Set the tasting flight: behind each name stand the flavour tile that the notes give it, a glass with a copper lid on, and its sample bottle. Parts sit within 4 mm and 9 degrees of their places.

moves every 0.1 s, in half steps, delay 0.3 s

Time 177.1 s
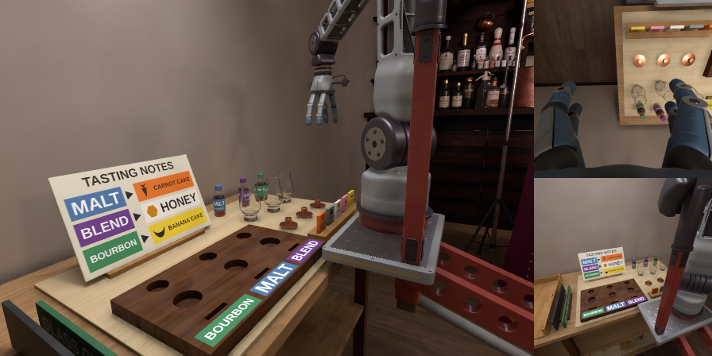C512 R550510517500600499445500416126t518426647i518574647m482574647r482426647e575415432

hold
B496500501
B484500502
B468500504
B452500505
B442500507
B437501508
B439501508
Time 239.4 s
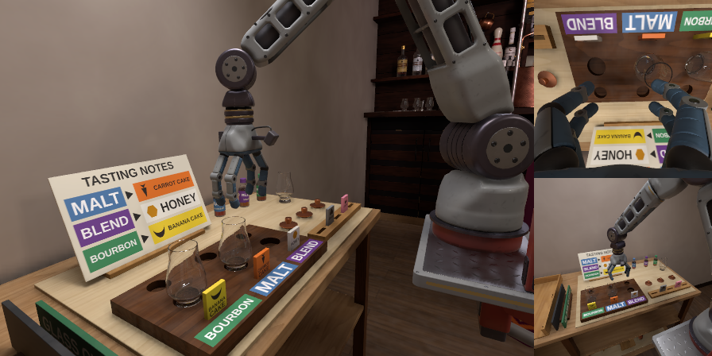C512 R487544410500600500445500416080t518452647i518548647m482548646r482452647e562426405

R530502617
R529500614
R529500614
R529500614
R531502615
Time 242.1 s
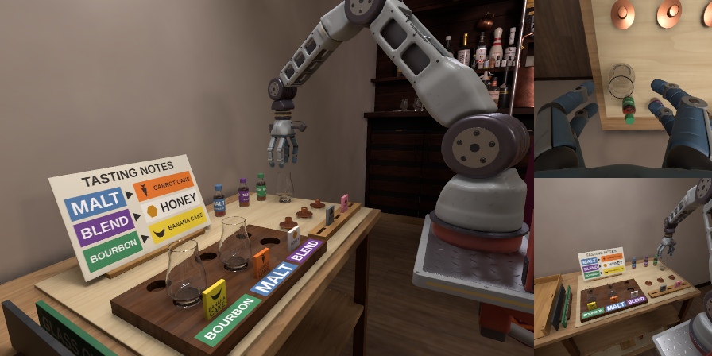C512 R516546519500600500445500416076t518454647i518547647m482546646r482454646e568438455

R502582501t500501500i500498500m500498500r500502500
R500574500t500499500i500501500m500502500r500498500
R500560500
R500542500
R500526500
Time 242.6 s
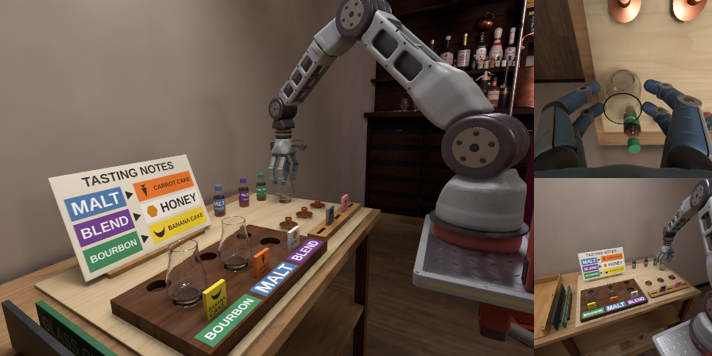C512 R516563520500600500445500416062t518460646i518538646m482538646r482462646e564444460

R500512500
hold
hold
Rt500502500i500498500m500498500r500502500
Rt500505500i500495500m500495500r500505500
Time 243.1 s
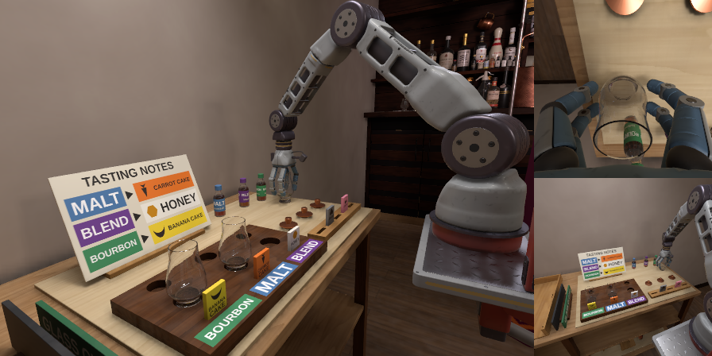C512 R516571520500600500445500416068t518458646i518542647m482542646r482458646e561448464

Rt500509500i500491500m500491500r500509500
Rt500510500i500489500m500489500r500511500
Ri500493500m500493500r500507500
Rt500504499i500493499m500494499r500506499
Rt500510498i500483496m500484497r500516497
Rt500517495i500473492m500475493r500525493
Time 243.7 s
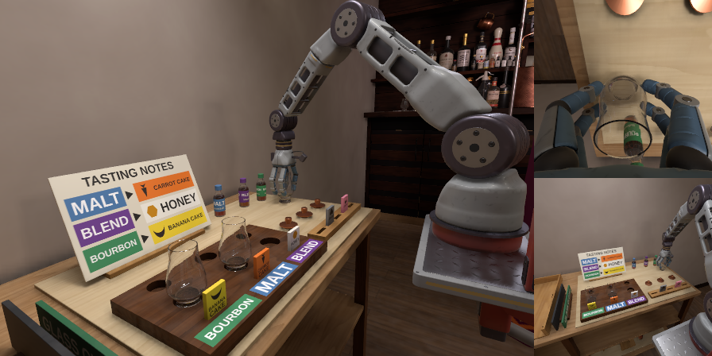C512 R516571520500600500445500416053t518466647i518535647m482534647r482466647e561448464

Ri500475493
R500492500
R500482497t500516496
R497468485
R494462466
R489462438
R486470415
R483478396
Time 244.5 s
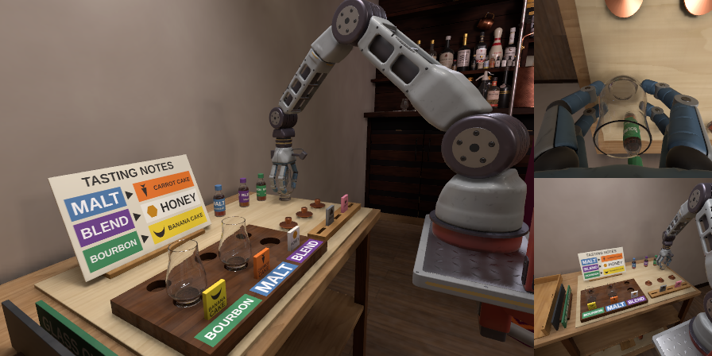C512 R516569520500600500445500416050t519467646i518533646m482532646r482468646e562446462

R482486391
R482490388
R483490386
R483490386
R482492388
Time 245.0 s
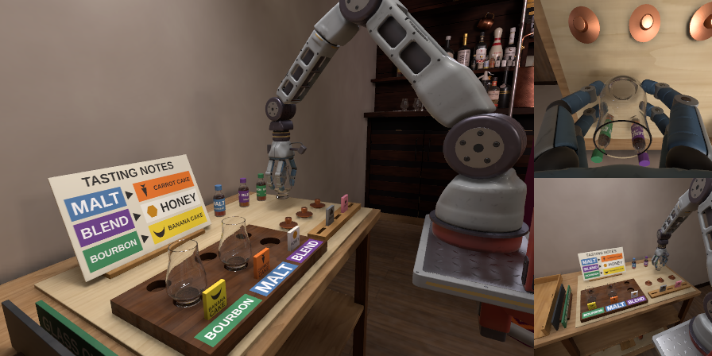C512 R512561498500600501445501416050t519467646i518533646m482532646r482468646e563437448

R482492388
R481492387497500500500
R482492385
R482494388
R483494386
